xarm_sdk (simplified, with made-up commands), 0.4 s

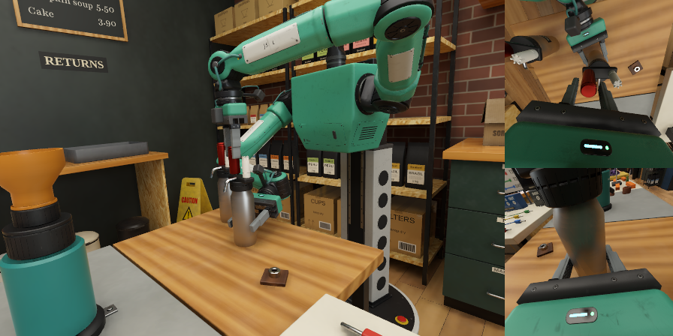R 595 181 53, 87 42 -25, 44 -90 0, 60. L 594 152 238, 1 -1 -100, 12 99 -1, 39. Base. Camera 908 788 323, -49 -85 -18, -86 51 -6
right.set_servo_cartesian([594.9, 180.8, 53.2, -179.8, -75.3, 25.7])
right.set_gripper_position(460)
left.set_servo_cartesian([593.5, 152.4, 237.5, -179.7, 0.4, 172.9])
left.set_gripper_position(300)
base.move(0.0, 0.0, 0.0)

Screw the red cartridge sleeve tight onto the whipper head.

right.set_servo_cartesian([594.8, 180.8, 53.3, -179.4, -75.1, 25.3])
right.set_gripper_position(373)
left.set_servo_cartesian([593.6, 152.4, 238.2, -179.4, 0.0, 217.4])
left.set_gripper_position(122)
base.move(0.1, -0.1, 0.0)
